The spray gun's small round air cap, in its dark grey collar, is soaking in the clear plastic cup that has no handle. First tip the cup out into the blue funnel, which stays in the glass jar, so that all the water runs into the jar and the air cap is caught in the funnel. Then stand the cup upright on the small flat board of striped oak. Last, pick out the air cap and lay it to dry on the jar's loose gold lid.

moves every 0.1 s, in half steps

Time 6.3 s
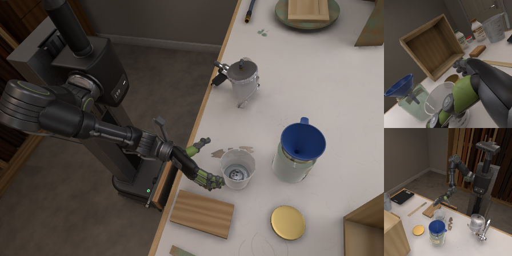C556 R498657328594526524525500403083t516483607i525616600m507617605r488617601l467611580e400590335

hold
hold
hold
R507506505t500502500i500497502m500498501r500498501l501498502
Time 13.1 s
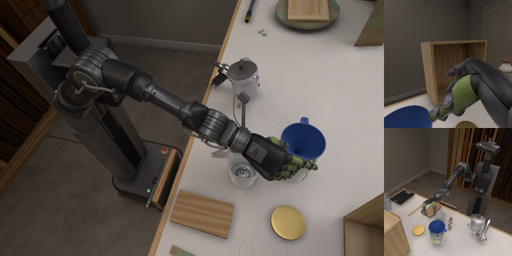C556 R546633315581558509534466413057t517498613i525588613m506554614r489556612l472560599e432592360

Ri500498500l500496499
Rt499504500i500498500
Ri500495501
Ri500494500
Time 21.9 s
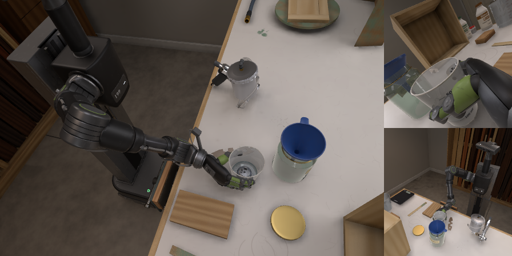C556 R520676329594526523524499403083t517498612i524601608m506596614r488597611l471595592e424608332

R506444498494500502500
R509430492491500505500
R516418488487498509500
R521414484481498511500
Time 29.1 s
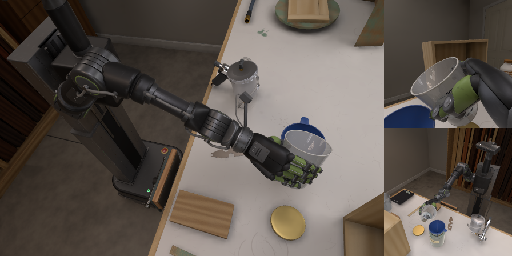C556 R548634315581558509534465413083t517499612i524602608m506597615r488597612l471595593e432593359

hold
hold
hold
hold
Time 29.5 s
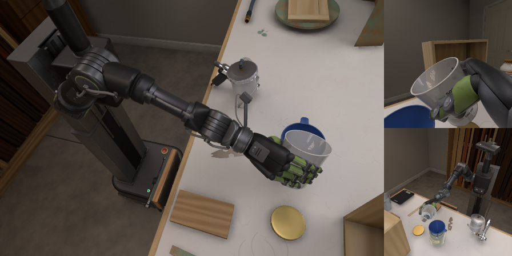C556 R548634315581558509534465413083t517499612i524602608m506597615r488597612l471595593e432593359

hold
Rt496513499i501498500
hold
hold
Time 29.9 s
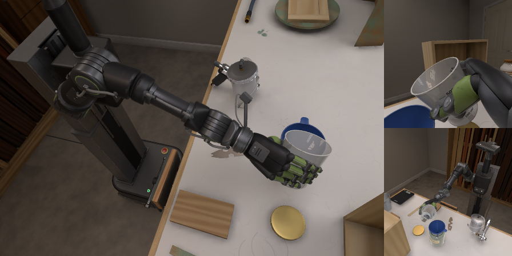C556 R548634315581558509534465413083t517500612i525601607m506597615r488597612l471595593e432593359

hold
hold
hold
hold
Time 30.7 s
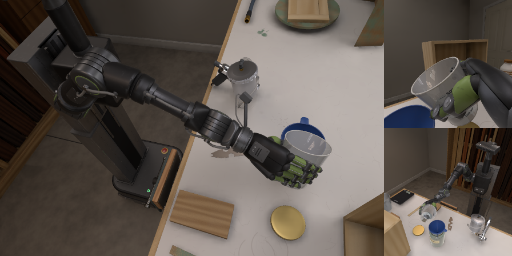C556 R548634315581558509534465413083t517500613i525601607m506597615r488597612l471595593e432593359

hold
hold
hold
hold
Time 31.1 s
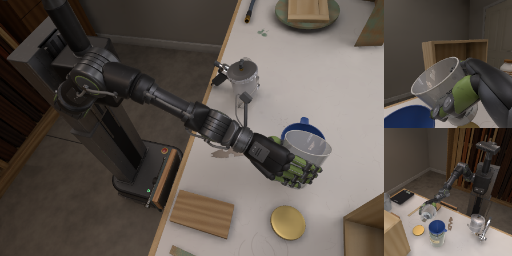C556 R548634315581558509534465413083t517500613i525601607m506597615r488597612l471595593e432593359

hold
hold
hold
hold
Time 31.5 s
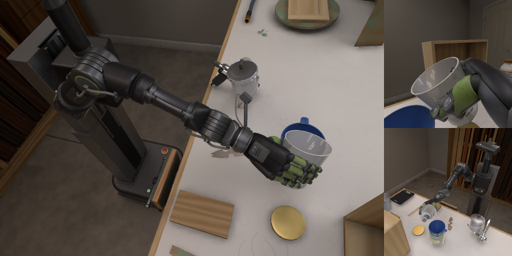C556 R548634315581558509534465413083t517500613i525601607m506597615r488597612l471595593e432593359

hold
hold
hold
hold
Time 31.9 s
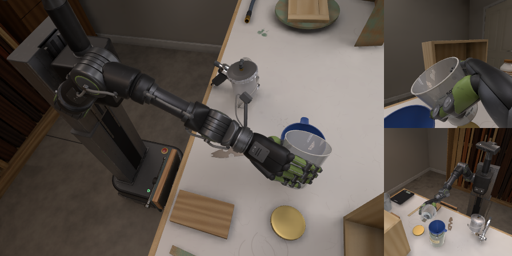C556 R548634315581558509534465413083t517500613i525601607m506597615r488597612l471595593e432593359

hold
hold
hold
hold
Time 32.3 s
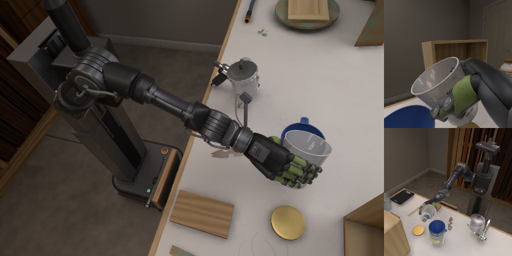C556 R548634315581558509534465413083t517500613i525601607m506597615r488597612l471595593e432593359

Re497502487
Re491504474
Re487506464
Re486508459
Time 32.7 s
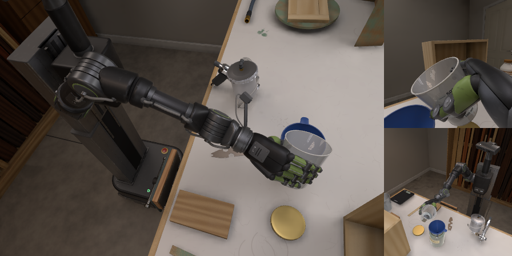C556 R548634315581558509534465413083t517500613i525601607m506597615r488597612l471595593e431594354

R498498504e485510455
Re485516452
Re485520452
Re485526452
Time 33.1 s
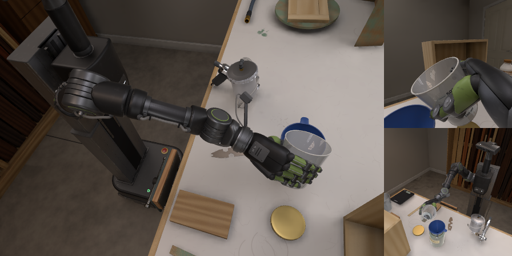C556 R548635315581558509534465413083t517500613i525601607m506597615r488597612l471595593e427597345

Re485530452
Re490526464
R498494501496500501500
R498494504488498505500
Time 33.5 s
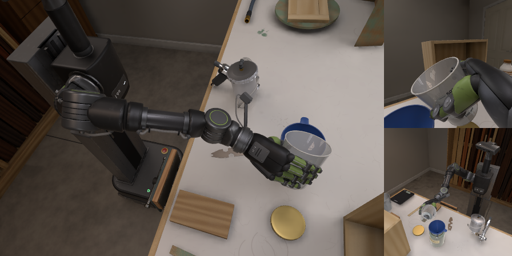C556 R547635315581558508534465413083t517500613i525601607m506597615r488597612l471595593e425601338

R498494507481498509500
R499496508476500512500
R500496506473500515500
R498496507471500515500
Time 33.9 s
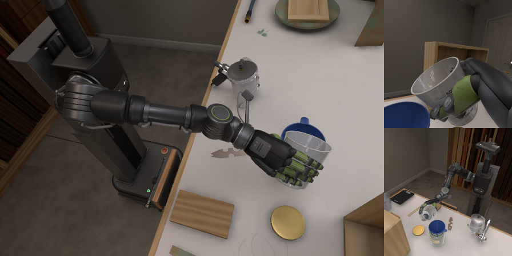C556 R548634315576565499538455420083t517500613i525601607m506597615r488597612l471595593e427599342

R499498508471500515500
R499498508472500516500e510494518
R502496509473500515500
R501496510475500514500
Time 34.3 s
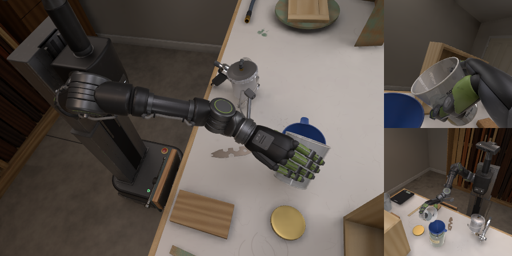C556 R548635316568572485544444430083t517500613i525601607m506597615r488597612l471595593e429598346

R501496510476500512500
R502494511479500513500
R504494510481500511500
R502496509482500510500
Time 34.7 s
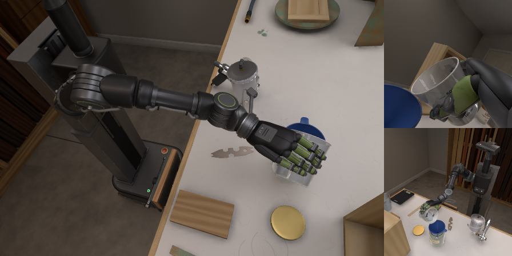C556 R548634317561574474550438440083t517500613i525601607m506597615r488597612l471595593e431597351

R501496507484500509500
R499496508485500507500t500519501i500492504m500486500r500499500l500498501
R499494508487500506500t500523501i500489504m500486499l501495502
R501494510487500506500
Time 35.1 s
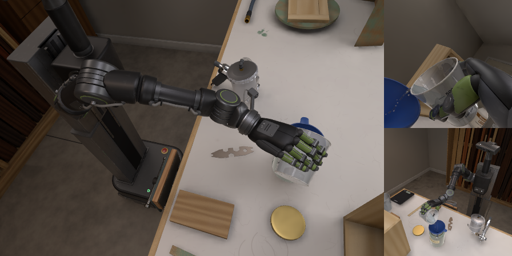C556 R549634318557575466553435446083t517499613i525601608m506596615r488597612l471593593e433597353

R502494509488500508500t500525502i500489504
R502498509487500509500
R502498509485500507500
R501496510487500506500
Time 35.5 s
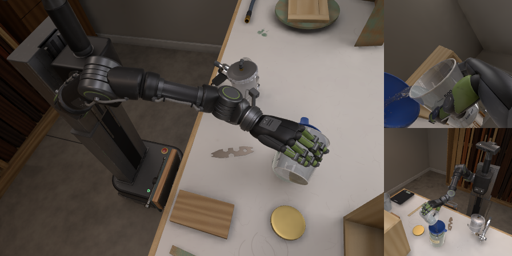C556 R549634319553574458557433453083t516495612i525601609m506593614r488594612l472590594e434597356

R501496510488500508500
R501496510488500508500
R502498509488500508500
R502496509487500506500
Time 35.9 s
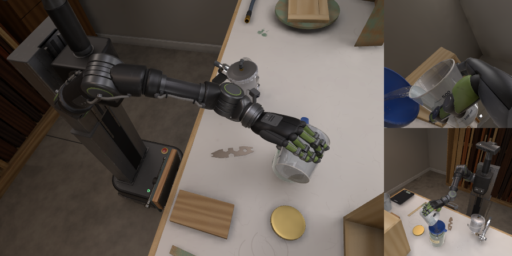C556 R550634320549573452561432459083t515495612i525600610m506593614r488594613l472590594e436597358

R502496509487500506500
R502496511484500509500
R505498515481500511500
R506498516478500511500
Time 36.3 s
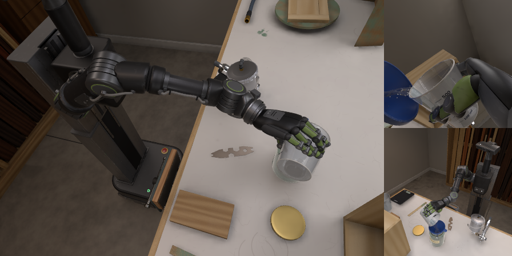C556 R551633322544570444565432467083t515495612i525600610m506593614r488594613l472590594e437598361

R506498516476500512500
R506498516475500514500
R507498518475500514500
R507498518475500514500
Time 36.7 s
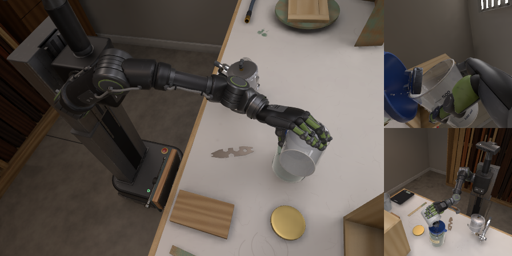C556 R552633325538563432572433479083t515495612i525600610m506593614r488594612l472590594e440600365

R507498520473500515500
R507496518475500514500
R505498515479502513500
R505498512484500509500
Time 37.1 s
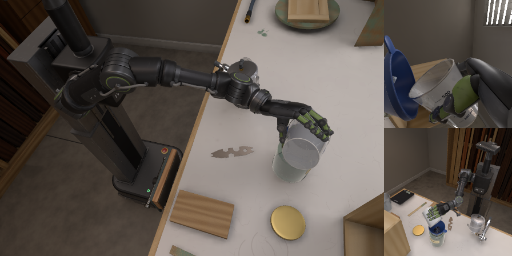C556 R554633328532554422578439490083t515495612i525600610m506593614r488594612l472590594e443603369

R502496509488500505500
R500498506494500502500
R498498504498500501500
hold
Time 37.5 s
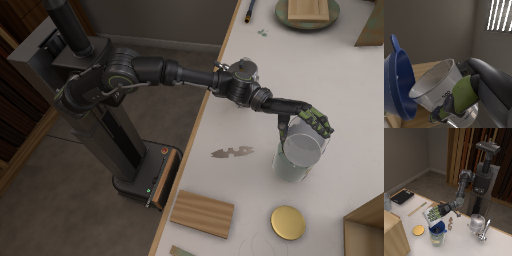C556 R555633328530550419580440493083t515495612i525600610m506593614r488594612l472590594e443604370

hold
hold
hold
hold
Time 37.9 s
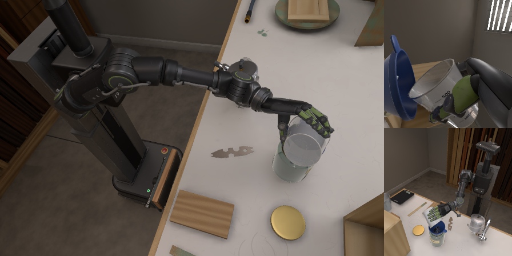C556 R555633328530550419580440493083t515495612i525600610m506593614r488594612l472590594e443604370

R497498500
hold
hold
R497498503
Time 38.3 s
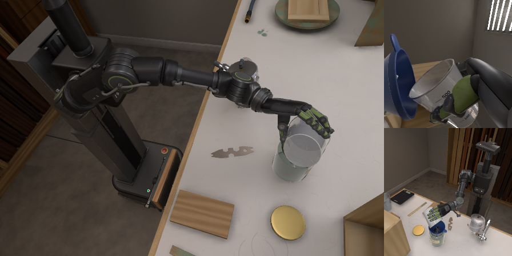C556 R554633328530550419580440493083t515495612i525600610m506593614r488594612l472590594e443604369

hold
hold
hold
hold
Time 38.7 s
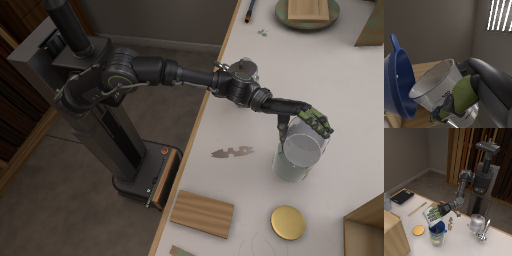C556 R554633328530550419580440493083t515495612i525600610m506593614r488595612l472590594e443604369

hold
Rt503529502m500489500r500501500l500499501
hold
hold
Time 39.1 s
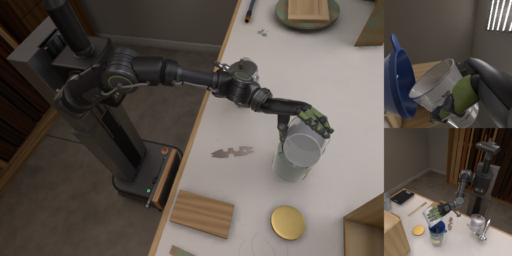C556 R554633328530550419580440493083t515496612i526600610m506593614r488595612l472589595e443604369

hold
hold
hold
hold
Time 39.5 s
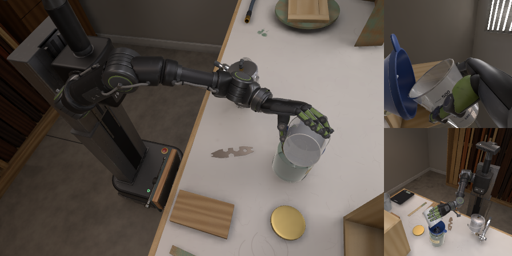C556 R554633328530550419580440493083t515495612i526600610m506593614r488595612l472589595e443604369

hold
hold
hold
hold
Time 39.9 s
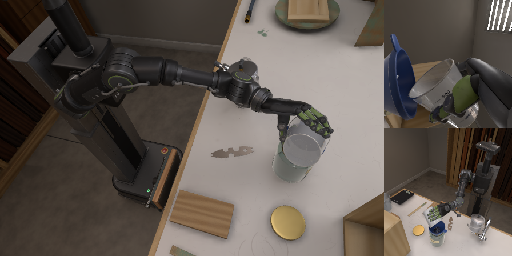C556 R554633328530550419580440493083t515495612i526600610m506593614r488595612l472589595e443604369

hold
R496494498503500497500
R493492495509498495500
R490488488518498490500
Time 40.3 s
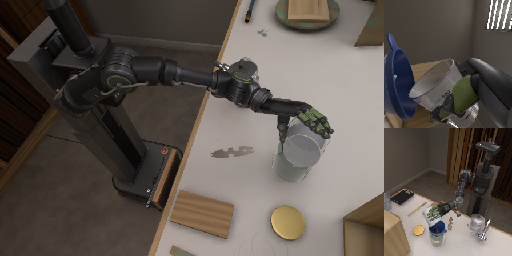C556 R554632328532552421579439492083t515495612i526600610m506593614r488595612l472589595e442603369

R484482479527498485500
R478478471534496481500
R476474466541496477500
R469474461543498473500
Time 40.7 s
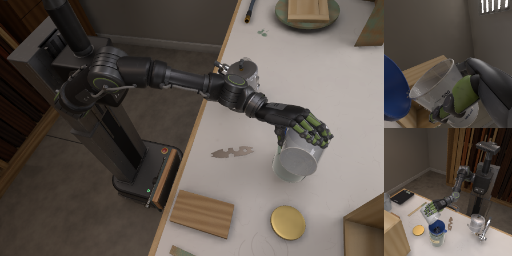C556 R551629322541565436571433478083t515495612i526600610m506593614r488595612l472589595e437597362

R463476458542500469500
R451480455539506466500
R441488456537512463500
R429498458536516459500
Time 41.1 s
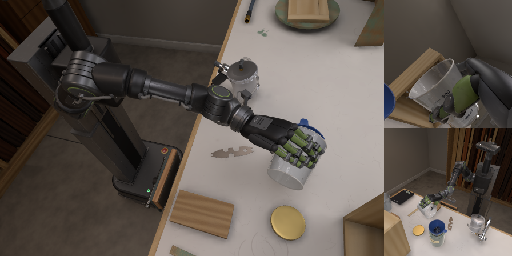C556 R543625314554569452555428458083t515495612i526600610m506593614r488595612l472589595e427591353

R422508462536518456500
R417518469536520456500
R417526474534520457500
R416534480534522457500
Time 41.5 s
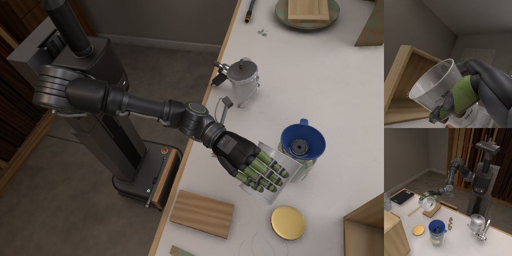C556 R525629306571559462521431431083t515495612i525600610m506593614r488595612l472589595e415590342

R416540483536522456500
R419544486534520457500
R420548487534520457500
R421554489536522456500
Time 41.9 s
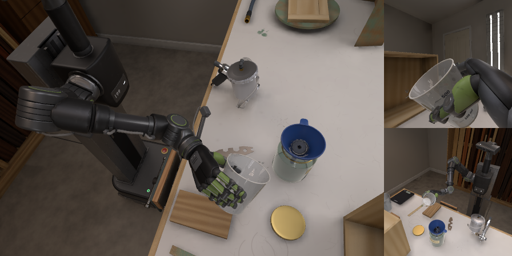C556 R510636303581546465494446416083t515496612i525600610m506593614r488595612l472589595e406594333

R426558490536522456500e474544454
R430564492534520457500
R432566492533520458500
R438570496530518464500
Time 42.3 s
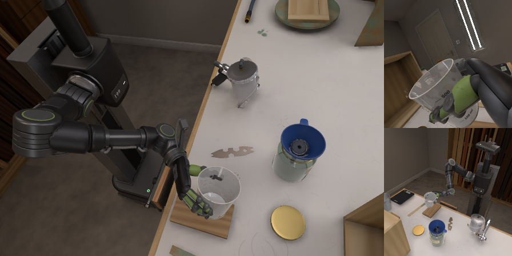C556 R495648300588528462469476408083t515496612i525600610m506593614r488595612l472589595e401603324

R445572497523514472500i498489503m501489500
R456570498516510481500
R467566499509506489500
R479556500
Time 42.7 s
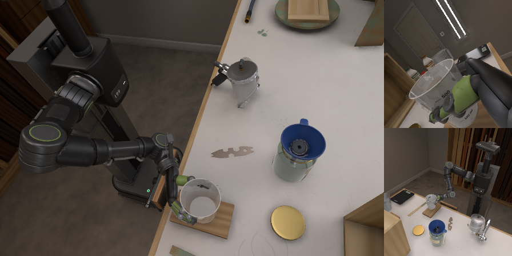C556 R484664299589517458458498409083t515496612i525600610m506593614r488595612l472589595e401611320

R487544501502502499500
R494530502
R497522503
R498512501
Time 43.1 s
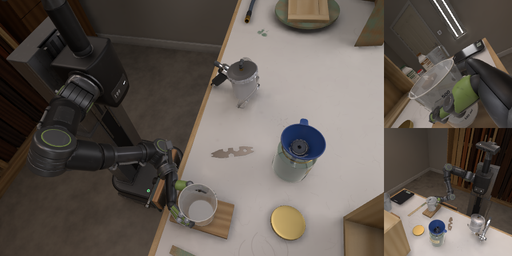C556 R482672299589517457457499410083t515496612i525600610m506593614r488595612l472589595e404614319

R501506502
R500502503
hold
hold
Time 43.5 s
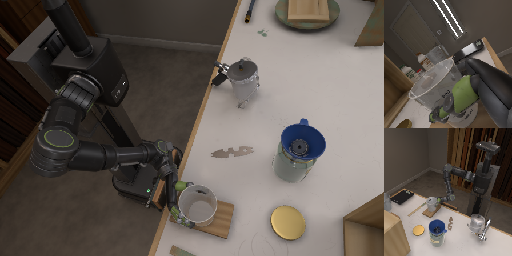C556 R482673299589517457457498410083t516496612i525600610m506593614r488595612l472589595e405615319

hold
hold
hold
R501500502
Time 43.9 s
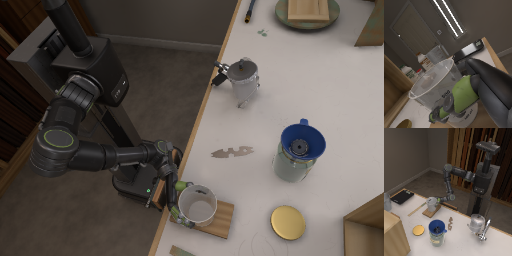C556 R482673299589517457457498410083t516496612i525600610m506593614r488595612l472589595e405615319

hold
hold
Rt501521502i500492502m500491500
Rt500507501i500497501m500497500
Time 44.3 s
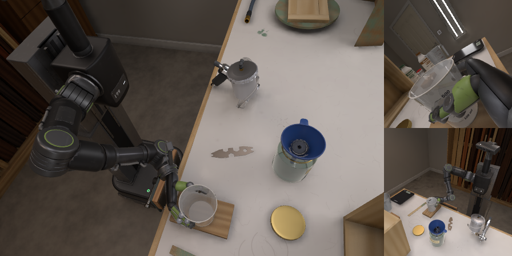C556 R482673299589517457457498410083t516495612i525600610m506593614r488595612l472589595e405615319

Rt500499500i499500500m500501500
Rt500500499i500501500m500502500r500502500l500501499
Rt500500499i500502499m500502500r500503499l500502499
Rt500499499i500502499m500502500r500503499l500503499
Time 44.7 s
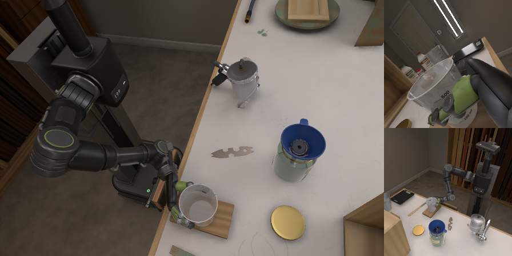C556 R482673299589517457457499410083t516492611i525602609m506595614r488596612l472588595e405615319

Rt500496497i500505497m500507500r500509496l499507497
Rt500490495i500512492m500517494r500516492l498512493
Rt500489495i500517487m500519491r500518490l496519487
Rt500494498i500511491r500514491
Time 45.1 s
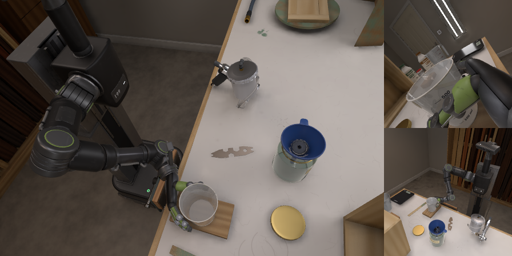C556 R482673299589517457457499410083t516484607i525611603m507610610r488608607l470600589e405615319

Ri500504496m500507495r500509493
Rt500499500i500500501
R500498503r500505496l500502498
R495494507l500501499
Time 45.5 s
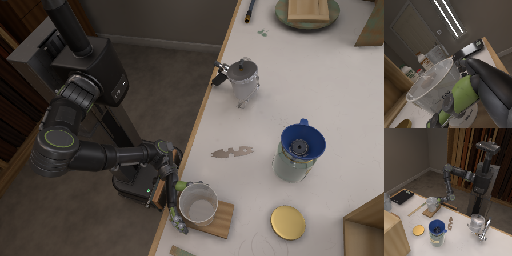C556 R482673299589517457457498410083t516483607i525616600m507617605r489614604l468610581e405615319

R489488512
R480480517r500503497
R474472522r500503497
R474458525r500502498
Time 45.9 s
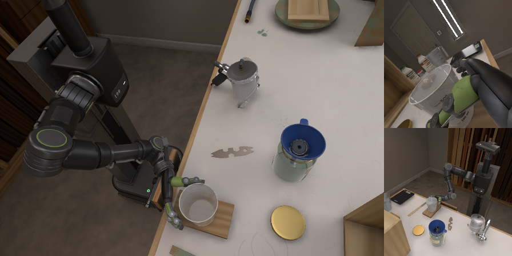C556 R479669302589517457457499410083t516482607i525616600m507617605r489615603l467610580e401613319

R478444524r500502498
R490426522r500502498
R504412517r500503496
R519402513
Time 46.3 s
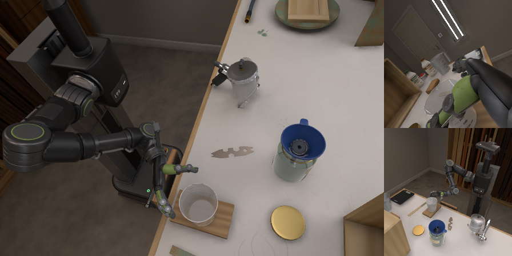C556 R476655306589518457457499410083t516482607i525616600m507617605r489615603l467610580e392607321

R530400511r500502497
R536404508e491482511
R539410508e497500500
R531434505e501514492
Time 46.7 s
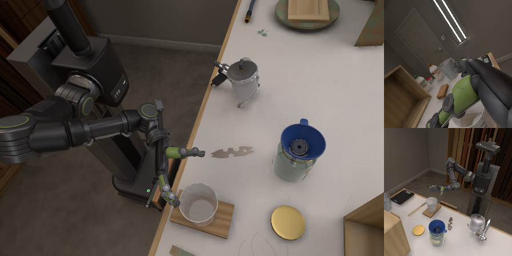C556 R483635308589518457457499410083t516482607i525616600m507617605r489617600l467610580e389604322

R520458501e503516492
R510478502e502512493
Re500506497
hold
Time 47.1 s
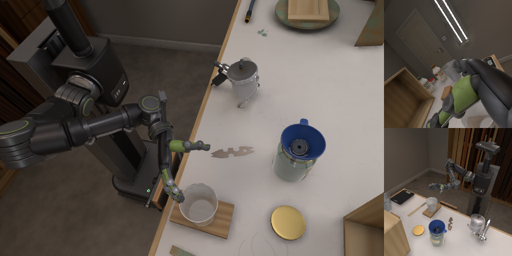C556 R486629308589518457457499410083t516482607i525616600m507617605r489617600l467610580e390606321

hold
R501498502
R506496500497498500500
R514494498496496501500
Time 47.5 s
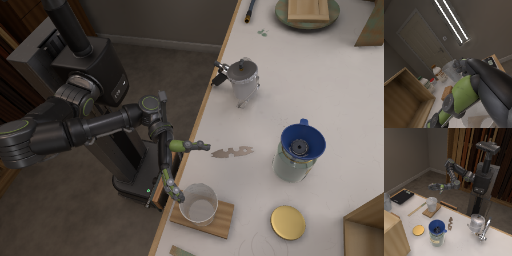C556 R486629308589517458457498410083t516482607i525616600m507617605r489617600l467610580e390606321

R529490496493492501500
R544484493491486502500
R560478490489480502500
R573472490483474504500
